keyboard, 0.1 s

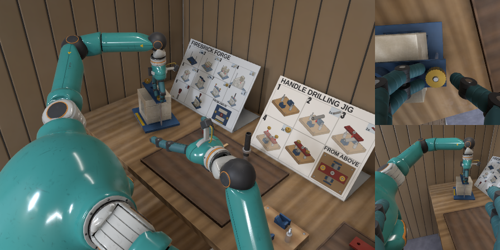R -15 533 738, -51 14 85, 86 1 51, 126, tips 0 -75 146, 12 74 147, -12 74 147. L -111 735 1271, 1 100 0, 30 0 -95, 34, tips 0 26 145, 12 -25 146, -12 -26 146. Base. Camera 895, 0 57 82, 100 0 0

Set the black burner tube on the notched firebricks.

L> r7
